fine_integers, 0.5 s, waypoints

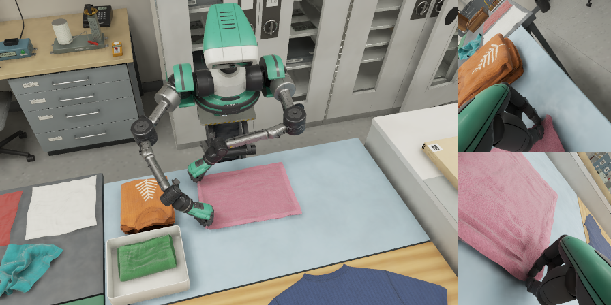R 637 -189 814, 16 7 -99, 0 100 7, 0, tips 15 41 123, 16 55 123, 6 44 64, -10 41 57, -22 42 52. L 402 -195 815, 0 1 -100, -3 100 1, 0, tips 16 -40 123, 17 -55 124, 7 -44 64, -10 -42 56, -22 -41 52. Base. Camera 1487 -236 2077, -69 12 -71, 17 99 -1
63736,-18914,81438,133,29831,1023,0,1523,4056,12253,1646,5514,12316,639,4398,6364,-967,4098,5693,-2170,4177,5155,40179,-19509,81470,455,-31411,-224,0,1569,-3992,12288,1708,-5518,12428,686,-4396,6353,-972,-4157,5637,-2171,-4098,5155,0,0,0

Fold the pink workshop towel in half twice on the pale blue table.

63717,-18663,82285,-29,29903,480,0,1618,4871,11913,1765,4649,11976,635,4463,6331,-980,4356,5553,-2138,4170,5155,40104,-19070,82080,445,-31434,-47,0,1661,-5163,11894,1876,-4422,12013,684,-4462,6321,-1072,-4357,5537,-2134,-4103,5133,4,-14,2
